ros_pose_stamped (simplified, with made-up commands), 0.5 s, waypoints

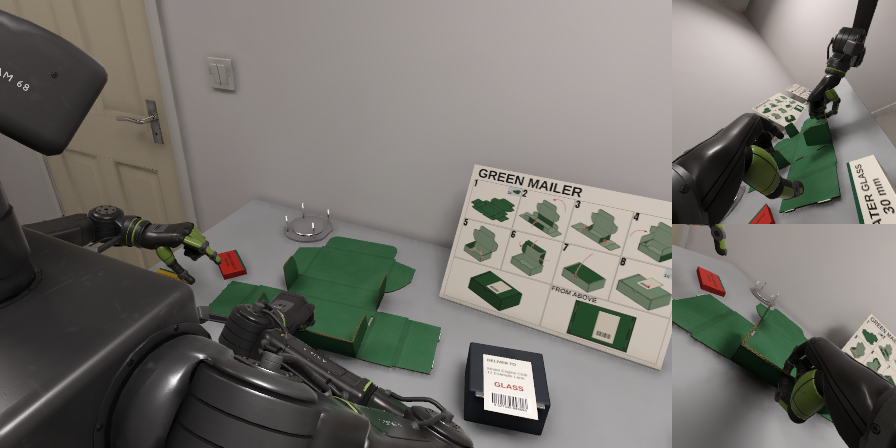R 439 10 862, 33 4 -94, 94 11 33, 0, tips 18 40 105, 20 54 106, 6 44 63, -10 43 56, -22 41 51. L 465 236 922, 19 -61 -77, -23 73 -64, 49, tips 15 -3 124, 15 -90 125, 6 -44 74, -10 -40 66, -22 -39 59. Base. Camera -121 -380 1488, 77 40 -50, 45 -89 -1
right_pose: {position: {x: 0.4385, y: 0.0099, z: 0.8617}, orientation: {x: 0.654, y: 0.738, z: 0.126, w: 0.111}}
right_gripper: {position: 0.0000}
right_thumb: {thumb_x: 0.0184, thumb_y: 0.0400, thumb_z: 0.1048}
right_index: {index_x: 0.0197, index_y: 0.0542, index_z: 0.1059}
right_middle: {middle_x: 0.0062, middle_y: 0.0445, middle_z: 0.0631}
right_ring: {ring_x: -0.0101, ring_y: 0.0430, ring_z: 0.0560}
right_little: {little_x: -0.0218, little_y: 0.0415, little_z: 0.0514}
left_pose: {position: {x: 0.4645, y: 0.2355, z: 0.9223}, orientation: {x: -0.143, y: 0.929, z: -0.338, w: 0.048}}
left_gripper: {position: 0.0491}
left_thumb: {thumb_x: 0.0149, thumb_y: -0.0029, thumb_z: 0.1244}
left_index: {index_x: 0.0147, index_y: -0.0904, index_z: 0.1253}
left_middle: {middle_x: 0.0062, middle_y: -0.0437, middle_z: 0.0739}
left_ring: {ring_x: -0.0099, ring_y: -0.0400, ring_z: 0.0663}
left_little: {little_x: -0.0216, little_y: -0.0391, little_z: 0.0595}
base: {forward: 0.0000, left: 0.0000, turn_left: 0.000}

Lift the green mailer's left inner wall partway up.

right_pose: {position: {x: 0.4410, y: 0.0114, z: 0.8862}, orientation: {x: 0.662, y: 0.747, z: 0.040, w: 0.039}}
right_thumb: {thumb_x: 0.0220, thumb_y: 0.0619, thumb_z: 0.0874}
right_index: {index_x: 0.0231, index_y: 0.0359, index_z: 0.0957}
right_middle: {middle_x: 0.0062, middle_y: 0.0446, middle_z: 0.0631}
right_ring: {ring_x: -0.0102, ring_y: 0.0432, ring_z: 0.0558}
right_little: {little_x: -0.0214, little_y: 0.0415, little_z: 0.0514}
left_pose: {position: {x: 0.4630, y: 0.2350, z: 0.8880}, orientation: {x: -0.155, y: 0.927, z: -0.336, w: 0.056}}
left_gripper: {position: 0.0492}
left_thumb: {thumb_x: 0.0149, thumb_y: -0.0028, thumb_z: 0.1245}
left_index: {index_x: 0.0147, index_y: -0.0905, index_z: 0.1253}
left_middle: {middle_x: 0.0062, middle_y: -0.0437, middle_z: 0.0737}
left_ring: {ring_x: -0.0099, ring_y: -0.0407, ring_z: 0.0654}
left_little: {little_x: -0.0212, little_y: -0.0396, little_z: 0.0591}
base: {forward: -0.0001, left: 0.0000, turn_left: 0.000}
